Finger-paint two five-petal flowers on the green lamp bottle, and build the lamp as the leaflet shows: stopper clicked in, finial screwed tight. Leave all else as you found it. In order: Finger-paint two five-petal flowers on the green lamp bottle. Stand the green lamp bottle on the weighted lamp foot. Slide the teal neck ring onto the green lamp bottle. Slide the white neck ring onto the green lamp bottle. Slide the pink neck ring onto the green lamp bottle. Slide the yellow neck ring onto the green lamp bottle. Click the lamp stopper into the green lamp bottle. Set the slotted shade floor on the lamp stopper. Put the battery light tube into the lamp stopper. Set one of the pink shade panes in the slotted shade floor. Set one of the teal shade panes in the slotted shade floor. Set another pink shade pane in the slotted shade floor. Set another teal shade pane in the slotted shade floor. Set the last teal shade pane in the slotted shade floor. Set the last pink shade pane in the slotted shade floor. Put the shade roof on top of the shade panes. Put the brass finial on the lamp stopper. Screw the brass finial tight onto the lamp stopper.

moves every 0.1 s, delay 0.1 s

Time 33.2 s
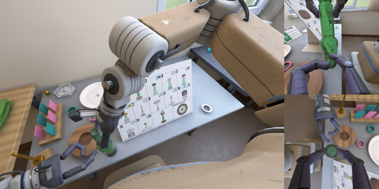C550 R466589283456588482463500593024t500480645i500521646e540519326 L455614274580534550553500415000t500500646i500489608e374570193 E479551

L505499503
L505499502
Lt500501500
hold
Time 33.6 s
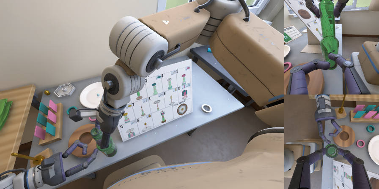C550 R466589283456588483463500593024t500480645i500521646e540519326 L457614275580534550553500415000t500499646i500489608e375572194 E479551

L500498499
L497499497
L498504495
L500508495
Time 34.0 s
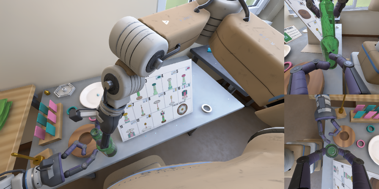C550 R466589283456588482463500593024t500480645i500521646e540519326 L456614275580534550553500415000t500500646i500489608e375571193 E479551

L503505498
L505501501
L505499503
L505499503
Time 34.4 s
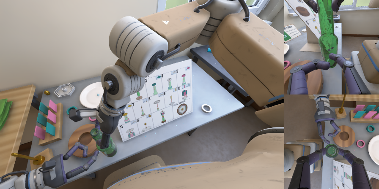C550 R466589283456588482463500593024t500480645i500521646e540519326 L457617274580534550553500415000t500500646i500489608e375572193 E479551

hold
hold
L500499499
L498499496
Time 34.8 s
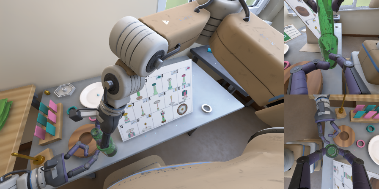C550 R466589283456588483463500593024t500480645i500521646e540519326 L457617275580534550553500415000t500500646i500489608e376573194 E479551

L502499492
L507498490
L508499495
L505499502
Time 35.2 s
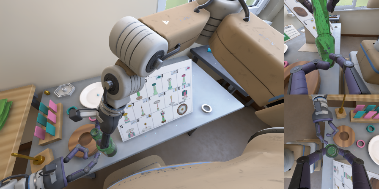C550 R466589283456588483463500593024t500480645i500521646e540519326 L458617272580534550553500415000t500500646i500489608e376572192 E479551

L504499505
L503499504
hold
hold
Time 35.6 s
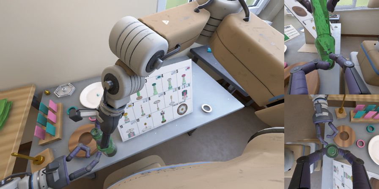C550 R466589283456588483463500593024t500480645i500521646e540519326 L459617273580534549553500415000t500501646i500489608e376574193 E479551

L500499498t500499500
L499498495
L500494493
L502490494
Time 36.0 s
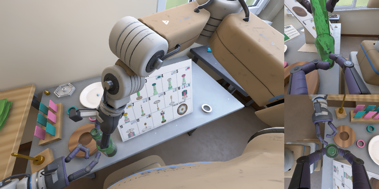C550 R466589283456588482463500593024t500480645i500521646e540519326 L459616272580534550553500415000t500500646i500489608e376573192 E479551

L504492499
L504496504
L503498505
L503499504
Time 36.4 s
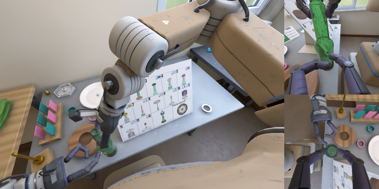C550 R466589283456588482463500593024t500480645i500521646e540519326 L460614272580534550553500415000t500500646i500489608e375572192 E479551

hold
hold
L500499498
L497499493
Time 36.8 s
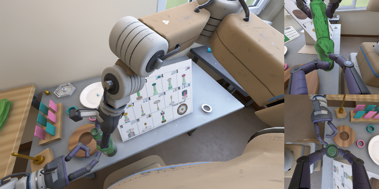C550 R466589283456588482463500593024t500480645i500521646e540519326 L460614273580534550553500415000t500500646i500489608e376572193 E479551

L491499484
L485499478
L489498484
hold
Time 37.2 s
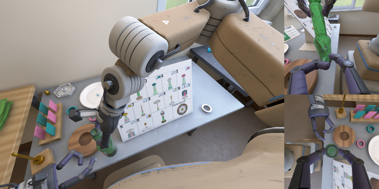C550 R466589283456588482463500593024t500480645i500521646e540519326 L455614266580534550553500415000t500500646i500489608e373566188 E479551

hold
L501499500
L500499501
L497497509499499501500
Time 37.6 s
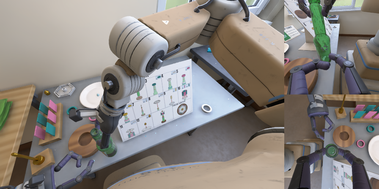C550 R466589283456588482463500593024t500480645i500521646e540519326 L454614266580534550553500415000t500500646i500489608e373564187 E479551

L493495521499497501500
L488492534498495502500
L484490544496492503500
L482489550495490503500e499509528
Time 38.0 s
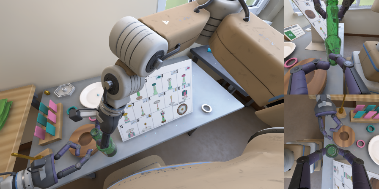C550 R466589283456588483463500593024t500480645i500521646e540519326 L450612277576537553557499418000t500500646i500489608e373567191 E479551

L482488553495488504500
L482487556495486505500
L483488556494484505500
L484488556494483505500
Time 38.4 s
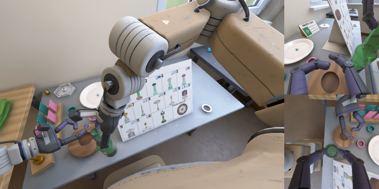C550 R466589282456588483463500593024t500480645i500521646e540519326 L441607303561547564573496432000t500500646i500489608e374572209 E479551

L485488557494483506500
L487490557494482506500
L489494556495482505500
L491502557495482504500e522499551
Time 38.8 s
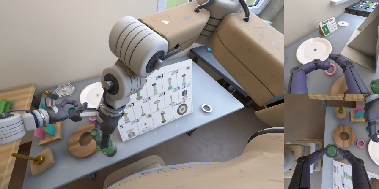C550 R466589282456588482463500593024t500480645i500521646e540519325 L434604326543555572587496451000t500500646i500489608e377574225 E479551

L494511555495482504500e527500548
L497523552496483504500e536511540
L499534546497484504500e540517532
L501537536497487504500
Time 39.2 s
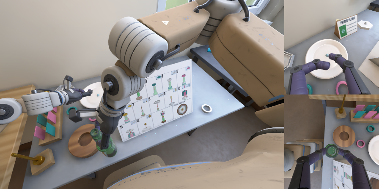C550 R466589282456588482463500593024t500480645i500521646e540519325 L431612349523562575596497473000t500500646i500489608e389576245 E479551

L501536528498489503500
L501529516
L500522505
L500512500
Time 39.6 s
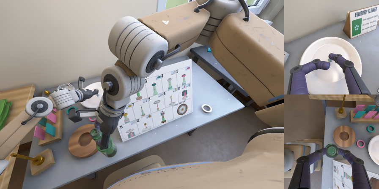C550 R466589282456588482463500593024t500480645i500521646e540519325 L430625360512564576599499485000t500500646i500489608e401579253 E479551

hold
hold
hold
hold
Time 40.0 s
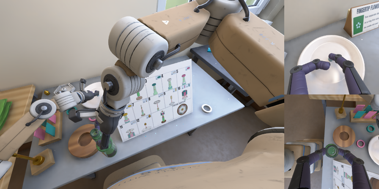C550 R466589282456588482463500593024t500480645i500521646e540519325 L430627360511564576599500485000t500500646i500489608e402580253 E479551

hold
L500507498
L500514498
L500517498
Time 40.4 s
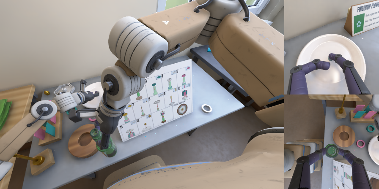C550 R466589282456588482463500593024t500480645i500521646e540519325 L430631360511564576599500485000t500500646i500489608e403581253 E479551

L500515499
L499512499
L500508499
L501504499
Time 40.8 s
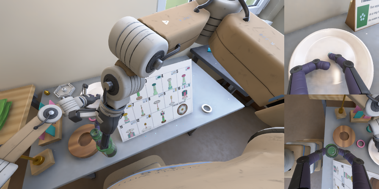C550 R466589282456588482463500593024t500480645i500521646e540519325 L430636360511564576599500485000t500499646i500489608e405583252 E479551

hold
Lt500502501
hold
hold
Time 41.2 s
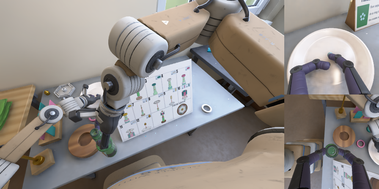C550 R466589282456588482463500593024t500480645i500521646e540519325 L430636360511564576599500485000t500499645i500489608e405583253 E479551

L500491498e496495502
L500480497t500503502e491493501
L499470493501501501500t500501501e486494496
L498466485502504502500e480495489
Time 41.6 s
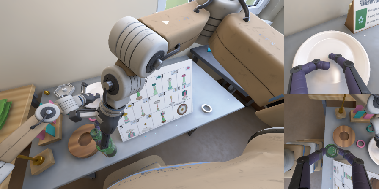C550 R466589282456588482463500593024t500480645i500521646e540519325 L430631359511564576599500485000t500501647i500489608e403582252 E479551

L498463473504508504500t500499499e472495480
L498462462506512505500e466494471
L500470451506515505500e465494462
L503478444506516505500e467494456
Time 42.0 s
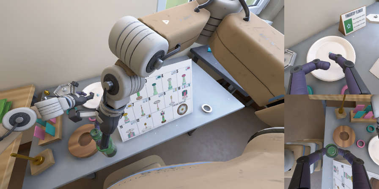C550 R466589282456588482463500593024t500480645i500521646e540519325 L429615344519559579595509470000t500500646i500489608e388579239 E479551

L506486439506518504500e469492452
L507491440505518502500e473489451
L507494440504519500500e476485451
L508496439503519498500e479480451
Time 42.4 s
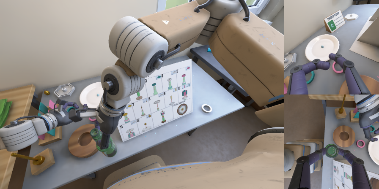C550 R466589282456588482463500593024t500480645i500521646e540519325 L432611318536554576584516449000t500500646i500489608e376575218 E479551

L509499438502519495500
L510500440501519492500
L512503440501518491500
L515505441501516490500
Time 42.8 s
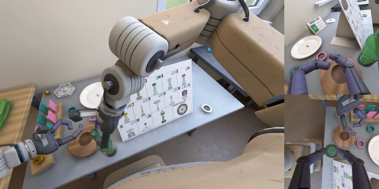C550 R466589282456588482463500593024t500480645i500521646e540519326 L436611296556549566571511431000t500500646i500489608e371567203 E479551

L519511444501515489500
L524517448501514489500
L526521459500511491500
L526520470500508493500
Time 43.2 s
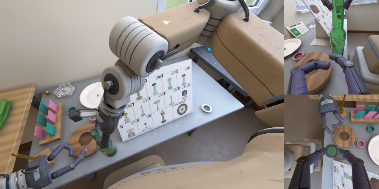C550 R466589283456588482463500593024t500480645i500521646e540519326 L445617273575538554557503418000t500500646i500489608e371562191 E479551

L523514487
L517506501
L509501504500501500500
L504499502
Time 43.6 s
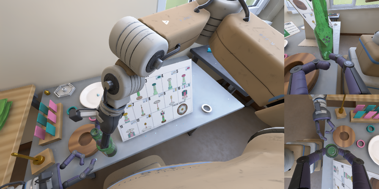C550 R466589283456588482463500593024t500480645i500521646e540519326 L454622268580534550553500415000t500500646i500489608e374568191 E479551

hold
hold
L506499506
L511499513
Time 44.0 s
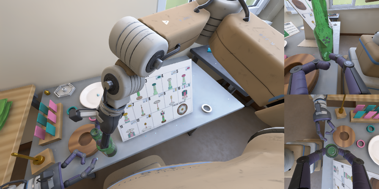C550 R466589283456588483463500593024t500480645i500521646e540519326 L455622270580534549552500415000t500500646i500489608e375570192 E479551

L511499512
L507499507
L505499504
L503499503
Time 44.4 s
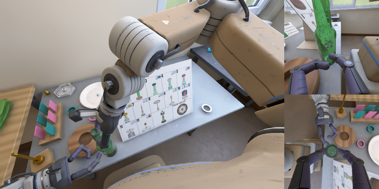C550 R466589283456588483463500593024t500480645i500521646e540519326 L458622274580534549552500415000t500500646i500489608e376574195 E479551

L502499502
hold
L500499499
L497499497
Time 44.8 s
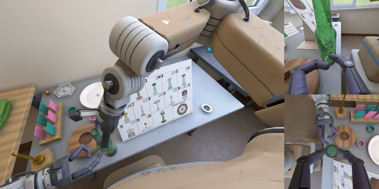C550 R466589283456588483463500593024t500480645i500521646e540519326 L458622274580534549552500415000t500500646i500489608e376574195 E479551

L494501499
L493504503
L497503505
L503500504
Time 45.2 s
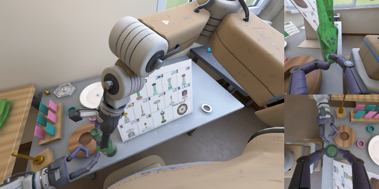C550 R466589283456588482463500593024t500480645i500521646e540519326 L455624274580534549552500415000t500500646i500489608e376574195 E479551

L506499503
L506499502
hold
hold
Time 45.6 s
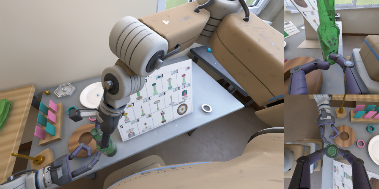C550 R466589283456588483463500593024t500480645i500521646e540519326 L457624275580534549552500415000t500499645i500489608e377575196 E479551

L499499499t500501501
L497499497t500501502
L498504495
L500507495t500499500
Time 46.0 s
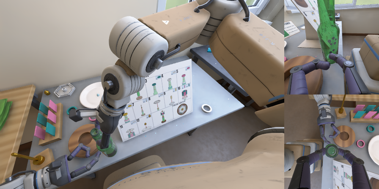C550 R466589283456588482463500593024t500480645i500521646e540519326 L456624275580534549552500415000t500500647i500489608e376574195 E479551

L503505498t500500499
L505502502t500500499
L506500503
L505499503
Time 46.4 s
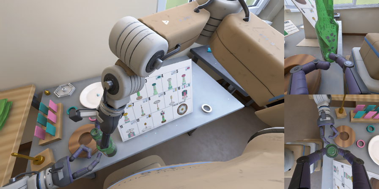C550 R466589283456588482463500593024t500480645i500521646e540519326 L457627275580534549552500415000t500500646i500489608e377576196 E479551

hold
L502498501
L500498499
L498498496t500500501
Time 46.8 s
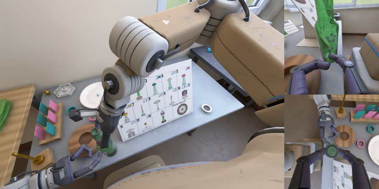C550 R466589283456588483463500593024t500480645i500521646e540519326 L457627275580534549552500415000t500500645i500489608e377576196 E479551

L502498492
L507499490
L507499495
L505499502e500501505
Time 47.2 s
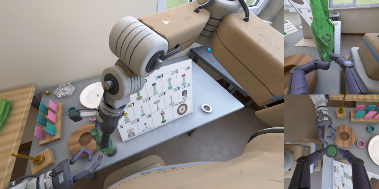C550 R466589283456588483463500593024t500480645i500521646e540519326 L458626272580534549552500415000t500500646i500489608e377576194 E479551

L504499504
L503499504
hold
hold
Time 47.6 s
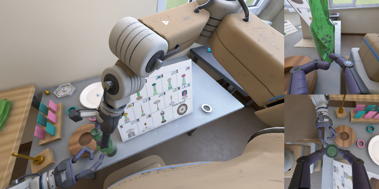C550 R466590283456588483463500593024t500480645i500521646e540519326 L459627273580534549552500415000t500500646i500489608e377576196 E479551

L500498498
L499497495
L500494494
L502491495
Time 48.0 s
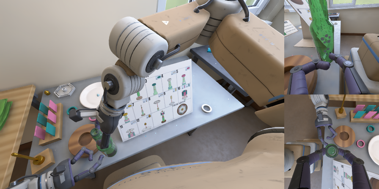C550 R466590283456588482463500593024t500480645i500521646e540519326 L459626272580534549552500415000t500500646i500489608e377575195 E479551

L504493500
L504496504
L503498505
L503499504
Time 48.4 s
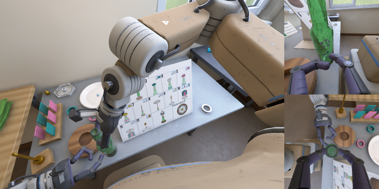C550 R466590283456588482463500593024t500480645i500521646e540519326 L460624273580534549552500415000t500500646i500489608e377575195 E479551

L502499502
hold
L500499498
L498499493
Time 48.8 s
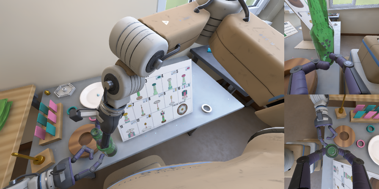C550 R466590283456588482463500593024t500480645i500521646e540519326 L460624273580534549552500415000t500500646i500489608e377575195 E479551

L491499484
L485499478
L489499484
L496498493
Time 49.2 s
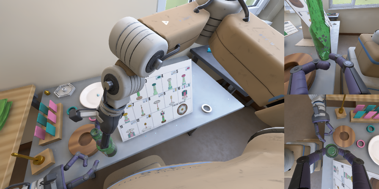C550 R466590283456588483463500593024t500480645i500521646e540519326 L455624266580534549552500415000t500500646i500489608e374569190 E479551

hold
L501499500
Lt500501500i500500501
Lt500511503i500497511
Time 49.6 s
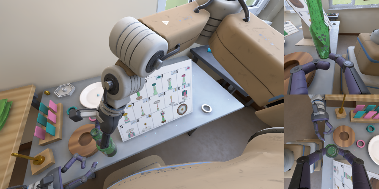C550 R466590283456588482463500593024t500480645i500521646e540519326 L455624266580534549552500415000t500500646i500489608e374569190 E479551

Lt500532507i500480531
Lt500554504i500454537
Lt500558499i500444527
Lt500539495i500459510
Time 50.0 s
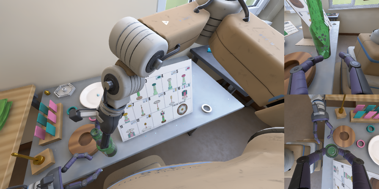C550 R466590283456588482463500593024t500480645i500521646e540519326 L455624266580534549552500415063t500540653i500461644e374569190 E479551

Lt500524494
Lt500511496i500491499
Li500494499
R501500499 L501498499t500497499i500505499
